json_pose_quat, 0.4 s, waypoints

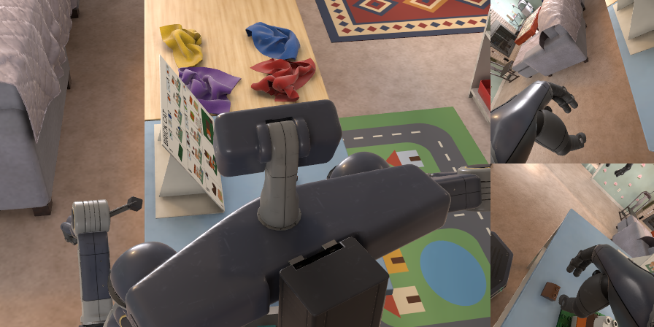R 307 -224 853, 0 1 -100, 45 89 0, 40, tips 15 20 124, 23 74 125, 6 75 125, -10 40 66, -21 39 59. L 483 199 963, -1 0 -100, -100 0 1, 43, tips 15 -18 124, 24 -76 125, 6 -75 125, -10 -41 66, -21 -39 60. Base. Camera -592 418 2138, 65 -37 -66, -51 -86 -1
{"right": {"position": [0.307, -0.224, 0.853], "rotation": [0.002, -0.232, -0.973, -0.003], "gripper": 0.040, "thumb": [0.015, 0.020, 0.124], "index": [0.023, 0.074, 0.125], "middle": [0.006, 0.075, 0.125], "ring": [-0.010, 0.040, 0.066], "little": [-0.021, 0.039, 0.059]}, "left": {"position": [0.483, 0.199, 0.963], "rotation": [0.001, 0.706, -0.708, -0.002], "gripper": 0.043, "thumb": [0.015, -0.018, 0.124], "index": [0.024, -0.076, 0.125], "middle": [0.006, -0.075, 0.125], "ring": [-0.010, -0.041, 0.066], "little": [-0.021, -0.039, 0.060]}, "base": [0.000, 0.000, 0.000]}

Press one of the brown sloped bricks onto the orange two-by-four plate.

{"right": {"position": [0.306, -0.225, 0.807], "rotation": [0.001, -0.232, -0.973, -0.002], "gripper": 0.043, "thumb": [0.015, 0.018, 0.124], "index": [0.024, 0.076, 0.125], "middle": [0.006, 0.076, 0.126], "ring": [-0.010, 0.040, 0.067]}, "left": {"position": [0.482, 0.199, 0.964], "gripper": 0.044, "thumb": [0.015, -0.017, 0.124]}}
